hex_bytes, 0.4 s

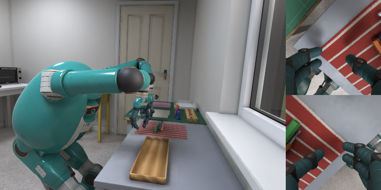R 0 293 916, -2 100 -2, -83 -3 -56, 30, tips 0 -24 146, 12 23 147, -12 23 147. L 37 294 1112, -1 100 2, 56 3 -83, 40, tips 0 30 145, 12 -27 146, -12 -28 146. Base. Camera 335, 1 14 99, 100 -5 0

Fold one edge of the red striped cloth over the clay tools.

8047FA8BD800800800C298008008008008008008008008007E58228BF800800800BDE8007DA800800825804800829800800800800
